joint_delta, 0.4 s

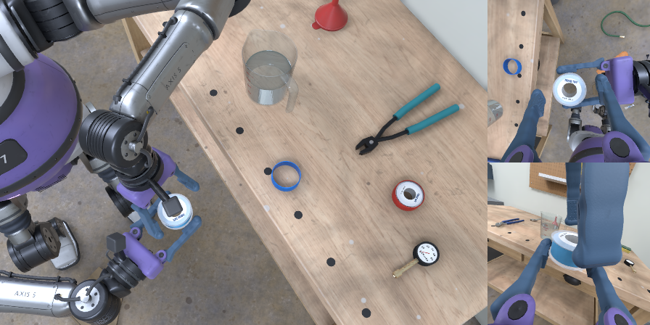R joints 61 -11 -59 52 -50 56 -81, 478 264 158, -31 95 0, 95 31 0, 57. L joints 122 50 -105 113 94 -90 84, 480 257 209, 29 13 -95, 40 -92 0, 86. Torso joints 220. Camera 743 234 984, -32 20 -93, 53 85 0

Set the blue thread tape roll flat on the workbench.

R500500500500500500500489 L480506493513479519506500
